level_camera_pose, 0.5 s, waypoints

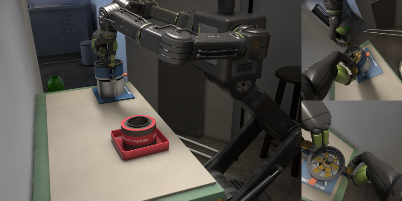R -217 318 1332, 2 100 -1, -95 1 -30, 18, tips 14 30 124, 24 63 125, 6 62 124, -10 43 56, -22 42 51. L -169 317 1179, 0 100 1, 40 1 -92, 18, tips 15 -30 124, 23 -65 125, 6 -62 125, -10 -42 56, -22 -42 51. Base. Camera 486, -2 38 93, 100 4 0
R446579583502600499405501470018t500500500i500500500m500500500r500500500l500500500 L458579545500600501540501408018t500500500i500500500m500500500r500500500l500500500 B500500500

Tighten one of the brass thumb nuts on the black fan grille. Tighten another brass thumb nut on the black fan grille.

R446579583500600500409500542020t500498500i500502500m500502500l501499501 L458579545501600501467501406020t500502500i500498500m500498500r500501500
